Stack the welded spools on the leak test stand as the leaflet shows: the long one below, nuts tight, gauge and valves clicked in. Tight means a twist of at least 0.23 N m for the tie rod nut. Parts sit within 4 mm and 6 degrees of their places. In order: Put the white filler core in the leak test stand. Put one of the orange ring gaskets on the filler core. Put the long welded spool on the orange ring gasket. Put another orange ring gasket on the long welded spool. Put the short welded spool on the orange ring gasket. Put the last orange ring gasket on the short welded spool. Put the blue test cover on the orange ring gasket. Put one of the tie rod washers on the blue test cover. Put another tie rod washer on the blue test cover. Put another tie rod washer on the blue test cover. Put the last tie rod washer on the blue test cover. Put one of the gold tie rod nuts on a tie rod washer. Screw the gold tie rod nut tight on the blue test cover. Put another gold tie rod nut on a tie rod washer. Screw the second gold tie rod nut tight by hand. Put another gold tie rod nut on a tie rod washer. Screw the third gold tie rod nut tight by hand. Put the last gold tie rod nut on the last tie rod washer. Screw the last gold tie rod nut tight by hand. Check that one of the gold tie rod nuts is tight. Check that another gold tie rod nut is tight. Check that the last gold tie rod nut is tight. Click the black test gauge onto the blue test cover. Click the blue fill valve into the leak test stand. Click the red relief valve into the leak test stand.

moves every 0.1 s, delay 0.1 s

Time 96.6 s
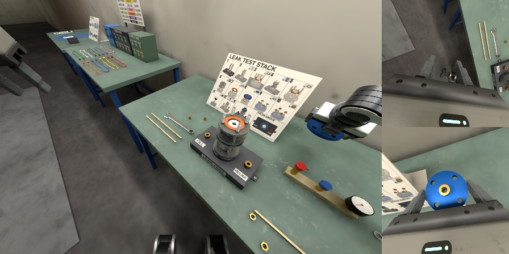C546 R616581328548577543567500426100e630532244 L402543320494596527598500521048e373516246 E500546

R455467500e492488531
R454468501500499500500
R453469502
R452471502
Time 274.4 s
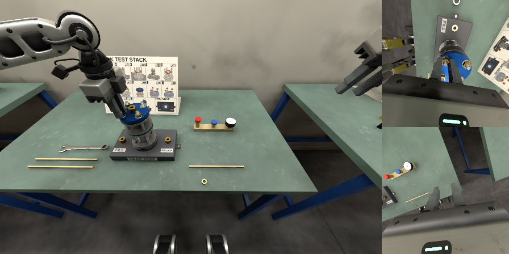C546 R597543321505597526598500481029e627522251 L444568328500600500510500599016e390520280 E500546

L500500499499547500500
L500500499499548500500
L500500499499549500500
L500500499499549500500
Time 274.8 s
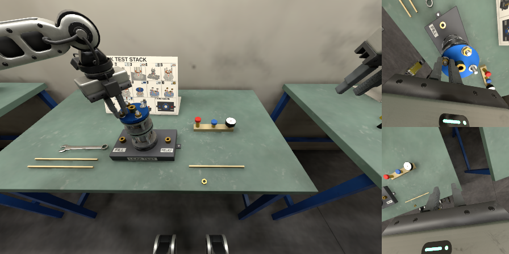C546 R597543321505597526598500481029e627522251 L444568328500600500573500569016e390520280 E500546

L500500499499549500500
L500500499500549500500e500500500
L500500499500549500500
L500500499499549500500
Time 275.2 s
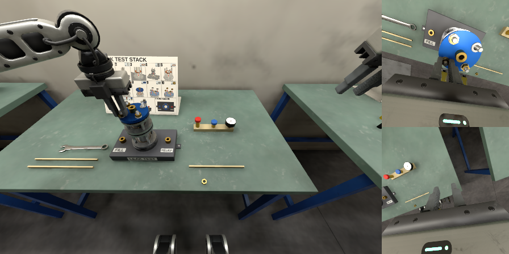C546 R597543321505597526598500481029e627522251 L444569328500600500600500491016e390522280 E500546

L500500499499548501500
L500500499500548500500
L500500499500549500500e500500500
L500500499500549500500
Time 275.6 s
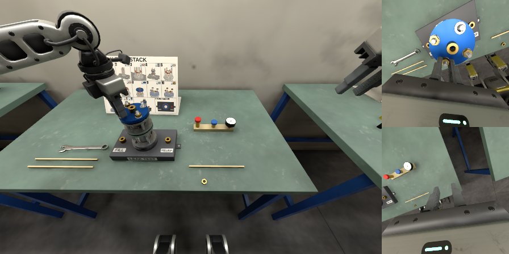C546 R597543321505597526598500481029e627522251 L444569328500600500574500433016e390523281 E500546

L500500499500549500500
L500500499500549500500
L500500499499549500500
L500500499499549501500
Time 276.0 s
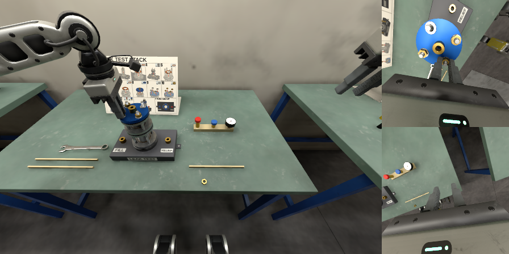C546 R597543321505597526598500481029e627522251 L444569328500600500508500400016e390524281 E500546

L500500499500548501500e500500500
L500500499500545500500
L500500499499528500500
L500500499499510500500
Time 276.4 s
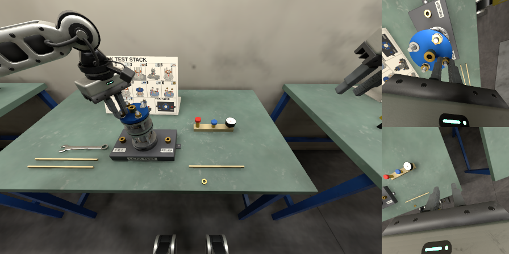C546 R597543321505597526598500481029e627522251 L444569328500600500444500417016e390524281 E500546

hold
hold
L500500499500505500500
L500500499500511500500
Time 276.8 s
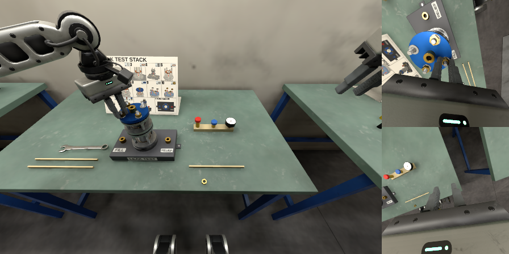C546 R597543321505597526598500481029e627522251 L444569328500600500438500422016e390524281 E500546

L500500499499513500500
L500500499499513500500
L500500500500513500500
L500500499500513500500
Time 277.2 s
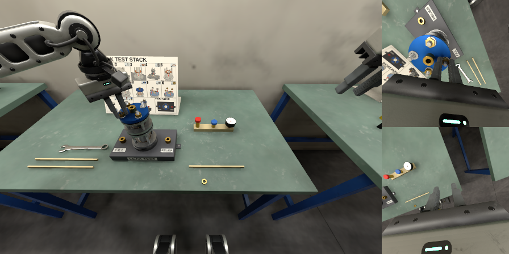C546 R597543321505597526598500481029e627522251 L444569328500600500423500436016e390525281 E500546

L500500499500513500500
L500500499499514500500
L500500500499514500500
L500500500500513500500e500498500
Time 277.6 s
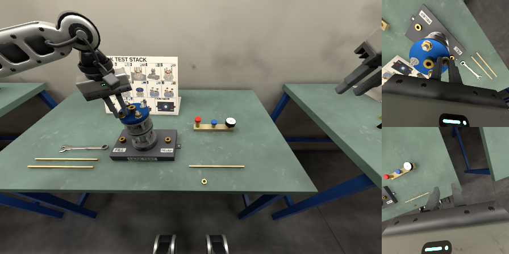C546 R597543321505597526598500481029e627522251 L444569328500600500411500454016e390525281 E500546

L500500499500513500500
L500500499500514500500
L500500499500514500500
L500500500500514500500
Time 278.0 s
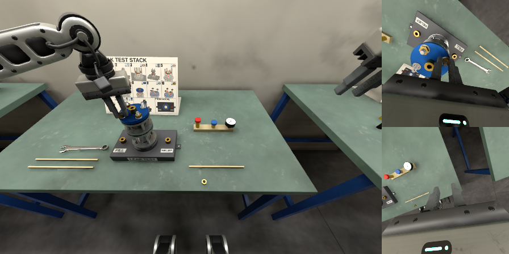C546 R597544321505597526598500481029e628522251 L444569328500600500405500470016e390525281 E500546

L500500500500514500500
L500500500500514500500
L500500499500514500500
L500500499500514500500
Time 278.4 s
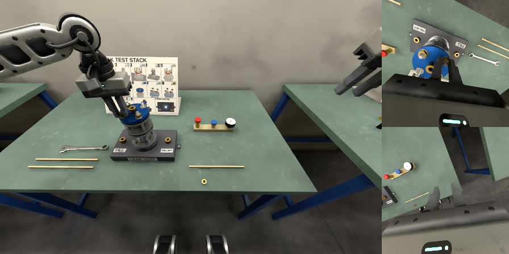C546 R597544321505597526598500481029e628522251 L444569328500600500400500492016e390526281 E500546

L500500500500511501500
L500500500500497500500
hold
hold
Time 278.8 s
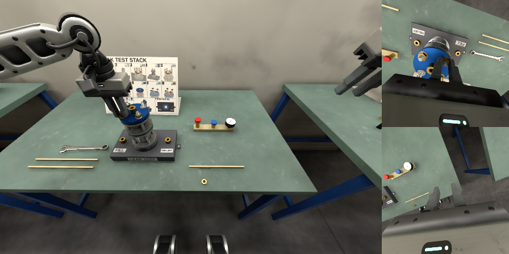C546 R597544321505597526598500481029e628522251 L444569328500600500400500496016e390526281 E500546

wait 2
L500500500500503500500
L500500500500508500500
L500500500500511500500
L500500500500512500500
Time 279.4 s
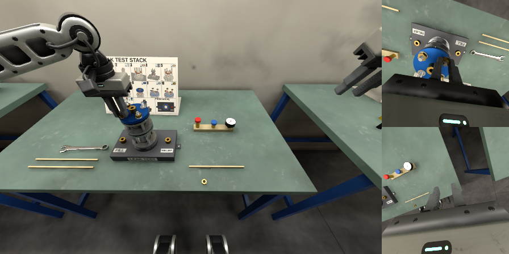C546 R597544321505597526598500481029e628522251 L444569328500600500400500499016e390526281 E500546

L500500500500509500500
hold
hold
hold
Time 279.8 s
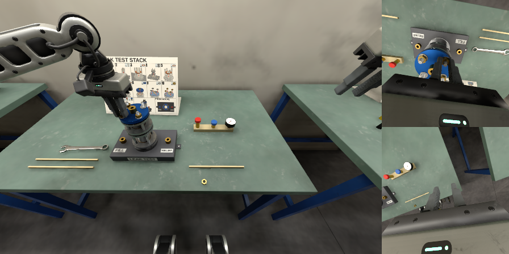C546 R597544321505597526598500481029e628522251 L444569328500600500400500510016e390526281 E500546

hold
L500500500500501500515
L500500500500501500510
hold
hold
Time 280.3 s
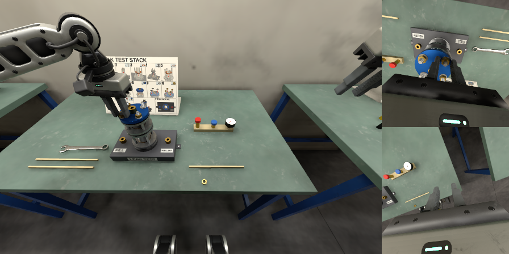C546 R597544321505597526598500481029e628522251 L444569328500600500401500511026e390526281 E500546

hold
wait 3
L500494500
L501487499
L505477497
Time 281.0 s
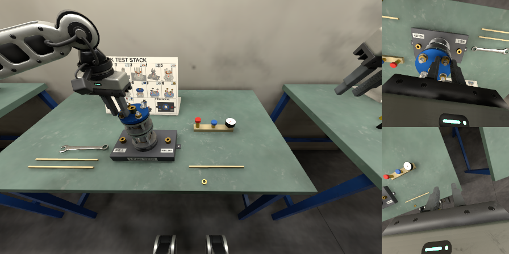C546 R597544321505597526598500481029e628522251 L444567328500600500401500511026e390526281 E500546

L512469494500500500511
L526467488e513478509
L538472481500499500500e519471511
L547489477e522480514
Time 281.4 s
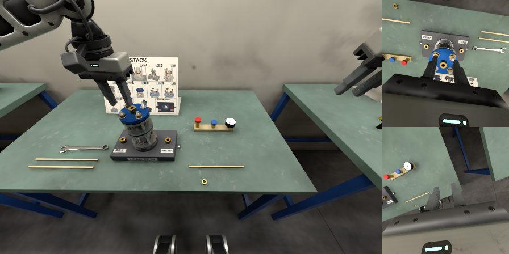C546 R597544321505597526598500481029e628522251 L455553322500600501401500510037e396516285 E500546

L551508475500498500500
L549526476
L545538477499499500500
L541546479499499499500
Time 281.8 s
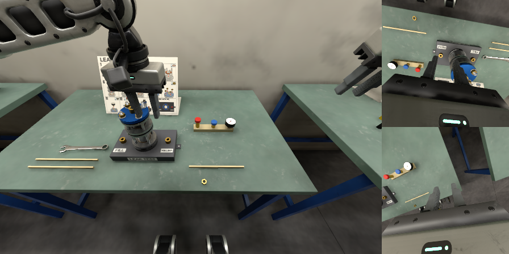C546 R597544321505597526598500481029e627522251 L474560313499600501400499508037e404515291 E500546

L539550481500498499500
L536552482e531521517
L535553482500499499500e533523515
L535553483500499499500e536527513
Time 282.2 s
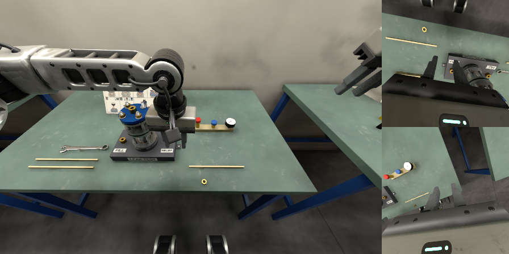C546 R597544321505597526598500481029e627522251 L491583305499600500400499506037e417524300 E500546

Re500502500 L535553483500499499500e537528510
L535550483500498500500
L533546484
L526535487
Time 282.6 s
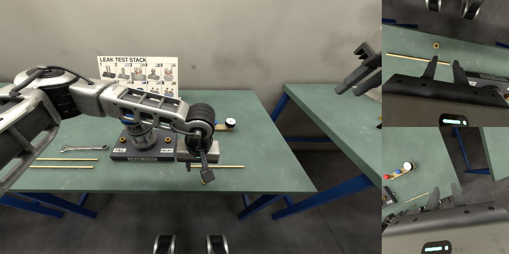C546 R597543321505597526598500481029e628522251 L506605297499600500400499504037e434535305 E500546

L517522492
L508510497
L502503499500500499500
L500500500
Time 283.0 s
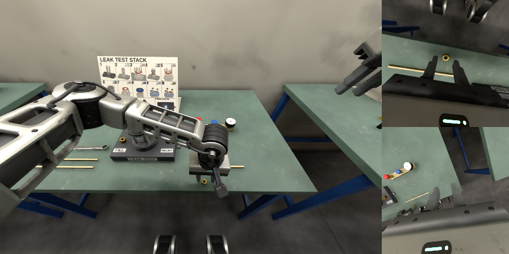C546 R597544321505597526598500481029e627522251 L513613294499600500400499504037e444542305 E500546

hold
hold
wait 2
L499505501500504500500
L499511502500509500500
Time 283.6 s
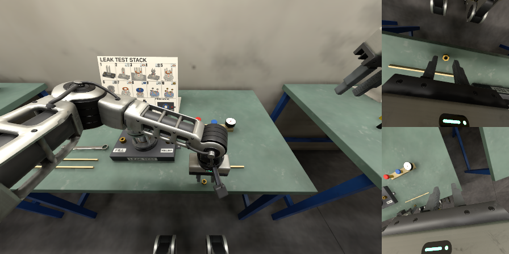C546 R597544321505597526598500481029e628522251 L513613294500600500400500504037e443542305 E500546

L499516503500510500500
L499517502500509500500
L499512500500506500500
L500506500
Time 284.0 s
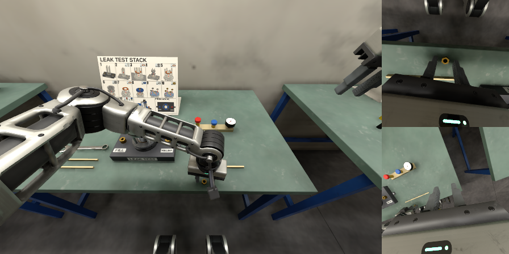C546 R597544321505597526598500481029e628522251 L512620295500600500402500518037e444545304 E500546

L501503500
hold
L500500500
L500500500500500500476
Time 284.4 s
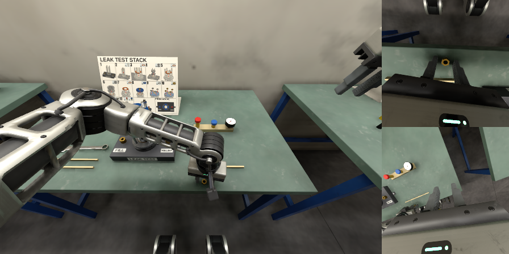C546 R597544321505597526598500481029e627522251 L512621295500600500402500519037e444546304 E500546

hold
hold
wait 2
L500499500500500500496
hold
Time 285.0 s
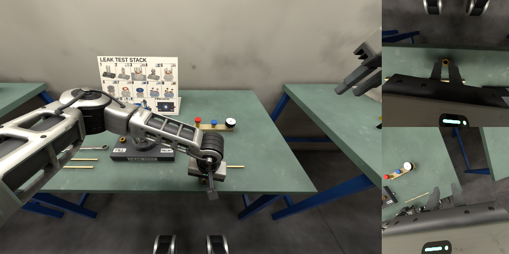C546 R597544321505597526598500481029e628522251 L512621295500600500402500519016e444546304 E500546

hold
hold
L499496500
L499489501500497500500
L496478503500489500500
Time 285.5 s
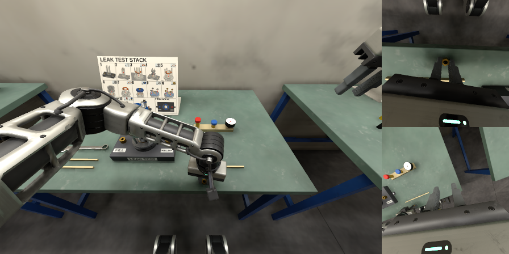C546 R597544321505597526598500481029e628522251 L512620295500600500402500519016e443544304 E500546

L493470506500480500500
L490467508500469500500
L489467510500460500500
L489470510500457500500
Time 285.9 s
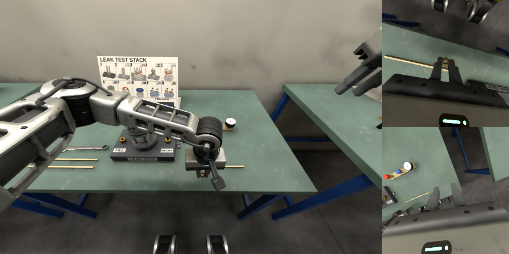C546 R597544321505597526598500481029e628522251 L509606298500600500402500481016e437538305 E500546

L489472509500456500500
L489473509500456500500
L488473510500456500500
L488473510499456501500
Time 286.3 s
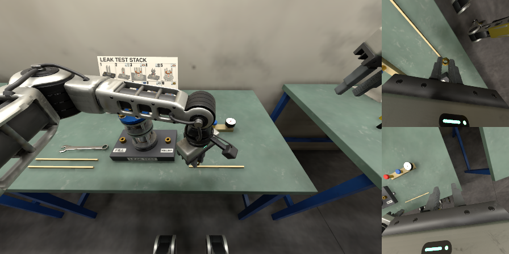C546 R597544321505597526598500481029e628522251 L504595301501600501429501429016e432534305 E500546

L488473511499456500500
L488474511500456500500
L486474511500456500500
L486475512500456500500
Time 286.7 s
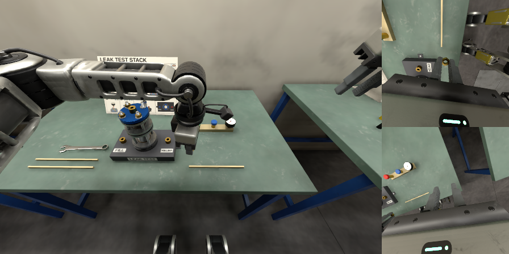C546 R597544321505597526598500481029e628522251 L498582307500600500498500400016e425527303 E500546

L486475512500456501500
L486476512500456501500e490482495
L485477513500456500500e487481493
L484478514500456500500e488485493
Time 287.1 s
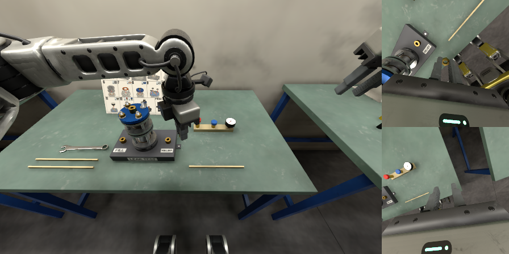C546 R597544321505597526598500481029e628522251 L493572311500600500554500416016e421522301 E500546

L483478515500456500500
L482479515500456500500
L481481516500456500500
L480484517500456501500
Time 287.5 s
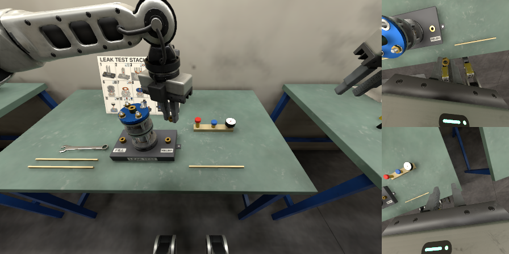C546 R597544321505597526598500481029e628522251 L484561318501600500597500477016e415514297 E500546

L479486518500456501500
L478488519500456500500
L478491519500456500500
L477496519500456500500
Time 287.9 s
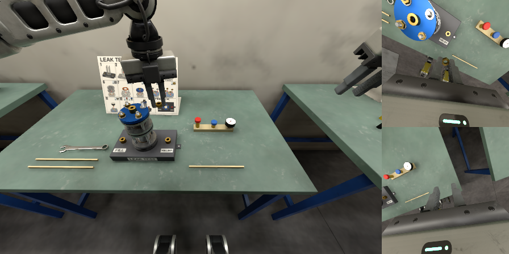C546 R597544321505597526598500481029e627522251 L476556326500600500594500535016e411512295 E500546

L477500520501456500500
L476504520501456500500
L477508519500458500500e493499496
L479513518500465501500
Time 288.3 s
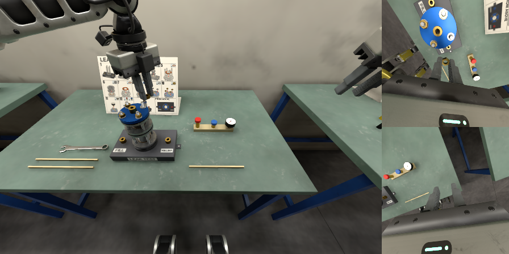C546 R597544321505597526598500481029e628522251 L464556335500600500543499590016e406511292 E500546

L483515515500474501500
L489513510500486500500
L494509505500495500500
hold
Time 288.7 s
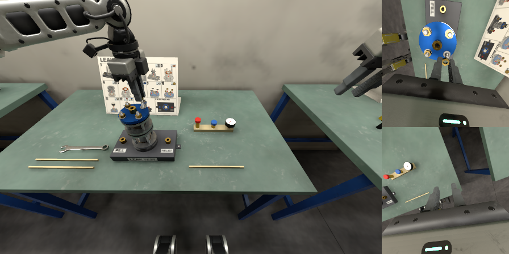C546 R597544321505597526598500481029e628522251 L458562340500600500512500599016e405513291 E500546

L500501500
hold
hold
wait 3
L500501500500500499500
